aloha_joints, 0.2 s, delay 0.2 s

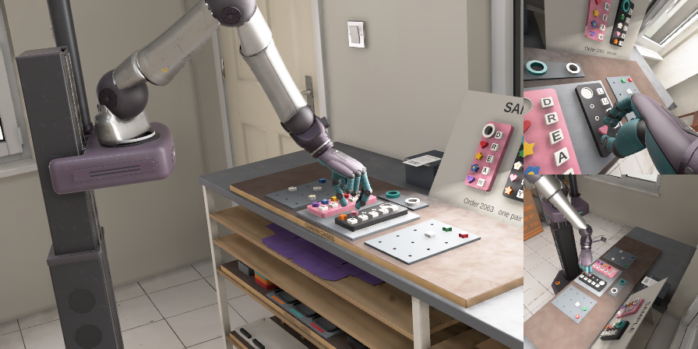R joints 34 59 38 110 58 -45 -55, 551 -70 76, 0 0 -100, 84 -54 0, 19, tips 14 29 124, 24 61 125, 6 65 126, -10 43 57, -22 42 52. Torso joints 832. Base. Camera 145 -1604 639, 12 95 -29, 98 -16 -10
[0.601, 1.026, 0.661, 1.923, 1.021, -0.781, -0.957, 0.20, 0.014, 0.029, 0.124, 0.024, 0.061, 0.125, 0.006, 0.065, 0.126, -0.010, 0.043, 0.057, -0.022, 0.042, 0.052, 0.832, 0.000, 0.000, 0.000]

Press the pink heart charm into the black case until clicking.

[0.595, 1.016, 0.667, 1.934, 1.031, -0.788, -0.954, 0.22, 0.014, 0.029, 0.124, 0.024, 0.064, 0.126, 0.006, 0.065, 0.125, -0.010, 0.041, 0.063, -0.022, 0.040, 0.058, 0.832, 0.000, 0.000, 0.000]
